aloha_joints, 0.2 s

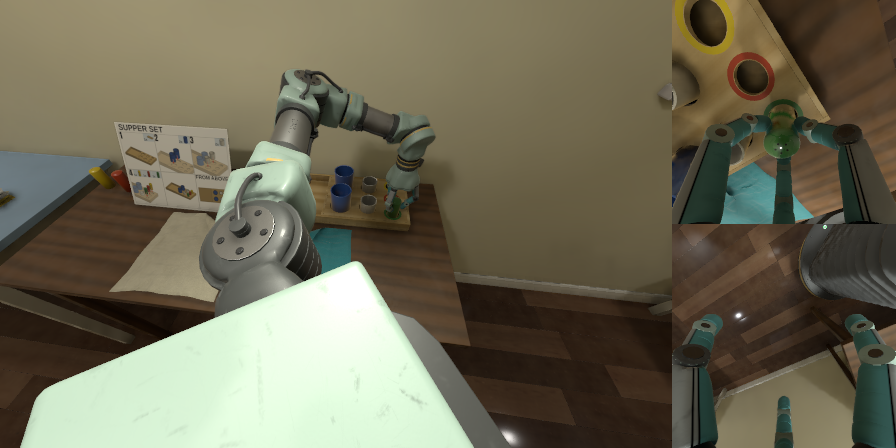R joints 96 49 -72 123 -125 135 116, 392 -223 278, 0 0 -100, 0 100 0, 142, tips 0 -82 147, 71 41 147, -71 41 147. L joints 101 69 -120 95 -112 83 -37, 451 465 81, 0 0 -100, 79 -61 0, 31, tips 0 21 146, 21 -13 146, -21 -12 146. Torso joints 372. Base. Head 65 50. Camera 58 71 602, 27 59 -77, 91 -42 0
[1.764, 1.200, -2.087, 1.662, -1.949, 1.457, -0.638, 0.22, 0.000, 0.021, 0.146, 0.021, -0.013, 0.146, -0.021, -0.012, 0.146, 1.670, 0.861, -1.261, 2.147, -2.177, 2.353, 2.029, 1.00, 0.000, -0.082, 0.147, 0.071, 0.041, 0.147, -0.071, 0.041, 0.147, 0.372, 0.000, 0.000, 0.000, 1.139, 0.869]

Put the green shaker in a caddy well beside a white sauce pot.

[1.745, 1.195, -2.085, 1.654, -1.946, 1.437, -0.631, 0.12, 0.001, 0.001, 0.136, -0.005, 0.004, 0.129, 0.004, 0.002, 0.131, 1.670, 0.861, -1.261, 2.147, -2.177, 2.353, 2.029, 1.00, 0.000, -0.082, 0.147, 0.071, 0.041, 0.147, -0.071, 0.041, 0.147, 0.372, 0.000, 0.000, 0.000, 1.139, 0.869]
